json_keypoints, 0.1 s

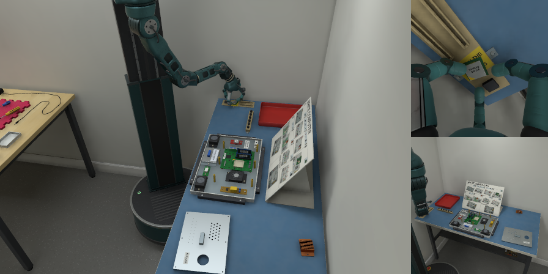R -51 458 10, 0 0 -100, -17 -99 0, 45, tips 0 -32 138, 26 15 137, -26 15 136. Base. Camera 1476 -180 1043, -75 23 -62, 32 95 -5
{"arm": {"points": [-50.7, 457.5, 129.9, -45.0, 489.8, 10.0, -56.1, 426.1, 9.8], "thumb": [0.0, -31.9, 138.4], "index": [25.9, 15.0, 136.6], "middle": [-26.0, 15.0, 136.4]}, "base": [0.0, 0.0, 0.000]}

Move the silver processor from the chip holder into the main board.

{"arm": {"points": [-49.3, 461.3, 130.3, -43.7, 493.8, 10.4, -54.9, 429.4, 10.2], "thumb": [0.0, -31.8, 136.9], "index": [26.1, 15.3, 136.6], "middle": [-26.6, 14.6, 136.3]}}
